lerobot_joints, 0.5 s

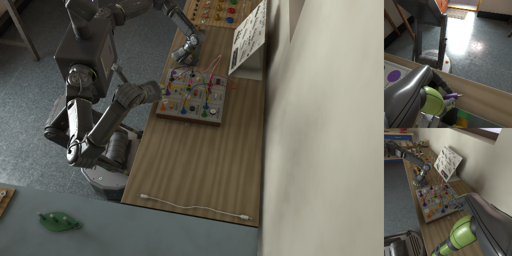R joints 71 74 -24 106 -52 98 -162, 323 -279 378, -31 38 -87, 77 64 1, 96, tips 15 -12 123, 21 106 124, 4 106 125, -13 107 122, -28 104 102. L joints 92 45 -117 85 110 -97 -98, 385 337 29, -9 53 -85, 82 52 23, 2, tips 15 -34 124, 16 -57 125, 7 -45 63, -10 -41 57, -22 -41 51. Torso joints 396. Base. Camera 530 -1047 1247, -2 59 -81, 100 7 2
{"right_j1.pos": 71.4, "right_j2.pos": 73.9, "right_j3.pos": -23.9, "right_j4.pos": 106.0, "right_j5.pos": -52.2, "right_j6.pos": 97.6, "right_j7.pos": -162.4, "right_grip.pos": 100, "right_thumb_x.pos": 15.0, "right_thumb_y.pos": -12.1, "right_thumb_z.pos": 123.1, "right_index_x.pos": 21.1, "right_index_y.pos": 105.7, "right_index_z.pos": 124.2, "right_middle_x.pos": 4.0, "right_middle_y.pos": 106.3, "right_middle_z.pos": 125.3, "right_ring_x.pos": -12.5, "right_ring_y.pos": 106.7, "right_ring_z.pos": 121.6, "right_little_x.pos": -28.1, "right_little_y.pos": 104.4, "right_little_z.pos": 102.2, "left_j1.pos": 92.1, "left_j2.pos": 45.2, "left_j3.pos": -116.6, "left_j4.pos": 85.4, "left_j5.pos": 109.8, "left_j6.pos": -96.7, "left_j7.pos": -97.9, "left_grip.pos": 2, "left_thumb_x.pos": 15.3, "left_thumb_y.pos": -34.0, "left_thumb_z.pos": 124.1, "left_index_x.pos": 16.1, "left_index_y.pos": -57.4, "left_index_z.pos": 125.3, "left_middle_x.pos": 6.8, "left_middle_y.pos": -45.1, "left_middle_z.pos": 62.9, "left_ring_x.pos": -9.6, "left_ring_y.pos": -41.4, "left_ring_z.pos": 56.9, "left_little_x.pos": -21.7, "left_little_y.pos": -41.4, "left_little_z.pos": 51.5, "t1.pos": 396.2, "forward.pos": 0.0, "left.pos": 0.0, "turn_left.pos": 0.0}

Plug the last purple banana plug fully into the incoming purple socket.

{"right_j1.pos": 71.4, "right_j2.pos": 73.9, "right_j3.pos": -23.9, "right_j4.pos": 106.0, "right_j5.pos": -52.2, "right_j6.pos": 97.5, "right_j7.pos": -162.4, "right_grip.pos": 100, "right_thumb_x.pos": 14.9, "right_thumb_y.pos": -12.0, "right_thumb_z.pos": 123.1, "right_index_x.pos": 21.1, "right_index_y.pos": 105.6, "right_index_z.pos": 124.3, "right_middle_x.pos": 3.9, "right_middle_y.pos": 106.3, "right_middle_z.pos": 125.3, "right_ring_x.pos": -12.6, "right_ring_y.pos": 106.7, "right_ring_z.pos": 121.6, "right_little_x.pos": -28.2, "right_little_y.pos": 104.3, "right_little_z.pos": 102.2, "left_j1.pos": 92.8, "left_j2.pos": 45.7, "left_j3.pos": -116.2, "left_j4.pos": 86.5, "left_j5.pos": 110.2, "left_j6.pos": -97.5, "left_j7.pos": -97.2, "left_grip.pos": 0, "left_thumb_x.pos": 16.4, "left_thumb_y.pos": -40.3, "left_thumb_z.pos": 122.6, "left_index_x.pos": 16.7, "left_index_y.pos": -52.9, "left_index_z.pos": 124.1, "left_middle_x.pos": 6.8, "left_middle_y.pos": -44.1, "left_middle_z.pos": 66.7, "left_ring_x.pos": -10.4, "left_ring_y.pos": -42.1, "left_ring_z.pos": 58.4, "left_little_x.pos": -20.8, "left_little_y.pos": -40.4, "left_little_z.pos": 53.6, "t1.pos": 396.2, "forward.pos": -0.1, "left.pos": 0.0, "turn_left.pos": 0.0}
